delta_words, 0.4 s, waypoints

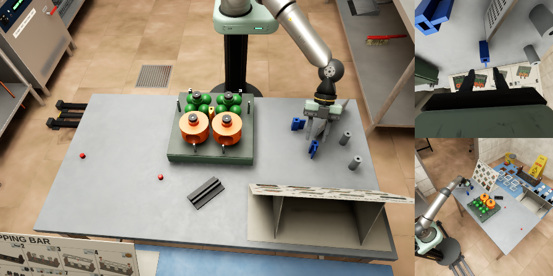R 314 821 555, -15 79 -59, 96 -2 -27, 42. Base. Camera 912, -6 82 57, 100 7 0

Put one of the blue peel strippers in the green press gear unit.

R right 6 down 3 tipnear 1 ccw 1 tipleft 1 B500500500
